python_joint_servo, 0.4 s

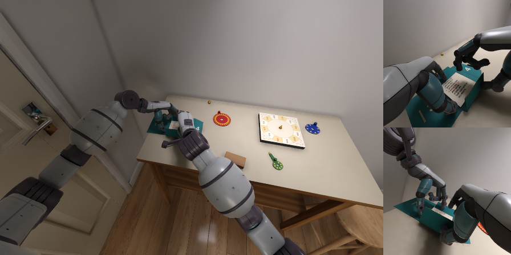R joints 43 9 -47 108 -13 -59 49, 684 170 55, 39 29 -87, 88 14 45, 39, tips 23 17 143, 22 98 145, 8 55 93. L joints 46 39 -20 93 73 -63 -10, 728 235 26, -10 -38 -92, -86 49 -11, 51, tips 25 -10 153, 23 -109 155, 8 -54 91. Torso joints 479. Base. Head 11 49. Camera 190 15 640, 65 13 -75, 20 -98 0
right.servo_j([0.744, 0.153, -0.824, 1.885, -0.232, -1.028, 0.849])
right.gripper.move(0.039)
right.move_thumb(0.023, 0.017, 0.143)
right.move_index(0.022, 0.098, 0.145)
right.move_middle(0.008, 0.055, 0.093)
left.servo_j([0.797, 0.680, -0.353, 1.621, 1.273, -1.092, -0.169])
left.gripper.move(0.051)
left.move_thumb(0.025, -0.010, 0.153)
left.move_index(0.023, -0.109, 0.155)
left.move_middle(0.008, -0.054, 0.091)
torso.move(0.479)
base.move(0.000, 0.000, 0.000)
head.move(0.200, 0.849)

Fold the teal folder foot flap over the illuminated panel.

right.servo_j([0.863, 0.162, -0.819, 1.800, -0.026, -1.124, 0.975])
right.gripper.move(0.038)
right.move_thumb(0.022, 0.018, 0.143)
left.servo_j([0.794, 0.674, -0.362, 1.605, 1.268, -1.090, -0.181])
left.gripper.move(0.059)
left.move_thumb(0.022, -0.004, 0.153)
left.move_index(0.022, -0.111, 0.155)
left.move_middle(0.008, -0.054, 0.090)
